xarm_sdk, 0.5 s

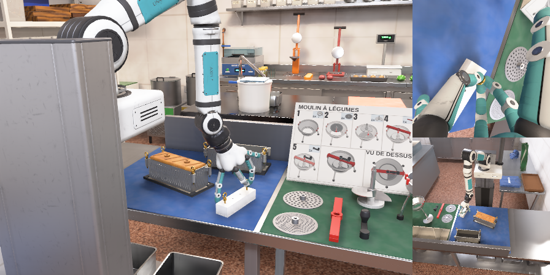R 486 -215 66, 37 -36 -86, -53 -84 12, 0, tips 0 -7 146, 107 -35 134, 5 7 147, -6 7 146, -108 -35 133. Base. Camera -588 -529 552, 88 37 -29, 38 -92 -2
arm.set_servo_cartesian([485.8, -215.3, 65.9, 171.8, -30.0, -28.3])
arm.set_gripper_position(2)
arm.move_thumb(0.0, -6.5, 145.8)
arm.move_index(107.4, -35.2, 133.9)
arm.move_middle(5.3, 6.9, 146.9)
arm.move_ring(-5.8, 7.2, 146.2)
arm.move_little(-107.7, -34.6, 133.4)
base.move(0.0, 0.0, 0.0)

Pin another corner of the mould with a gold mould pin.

arm.set_servo_cartesian([486.7, -212.2, 88.7, 171.6, -28.9, -26.8])
arm.set_gripper_position(127)
arm.move_thumb(0.0, 22.0, 122.3)
arm.move_index(98.8, -32.2, 140.5)
arm.move_middle(-11.6, -16.1, 126.0)
arm.move_ring(10.3, -14.0, 125.7)
arm.move_little(-95.5, -30.9, 141.7)
